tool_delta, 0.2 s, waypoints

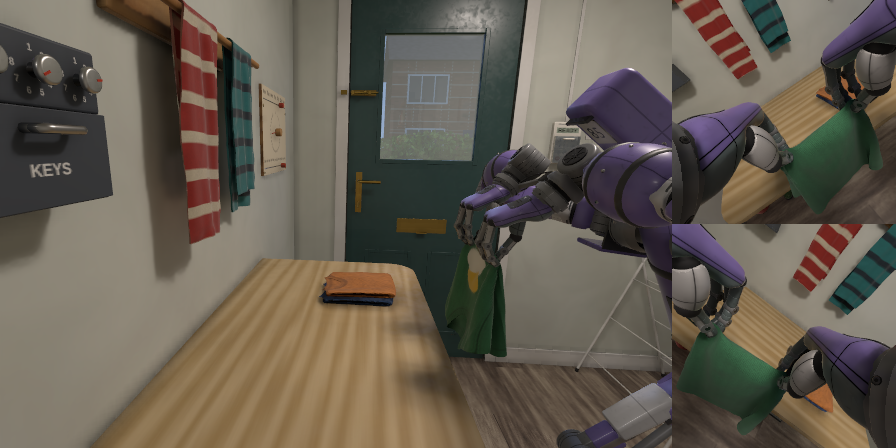R 333 212 817, -10 99 -6, -99 -10 -5, 0, tips 13 42 122, 22 56 125, 5 59 126, -12 52 122. L 326 212 688, -8 99 12, 97 10 -20, 0, tips 17 -42 123, 16 -58 126, 4 -55 124, -13 -50 122. Base. Camera 449, 0 21 98, 100 -2 0

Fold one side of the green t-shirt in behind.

R499497515501500500499t506523489i497484493m500491495r500501500 L498503515499500500500t501475488i504520492m500507497r500500500 B500500500
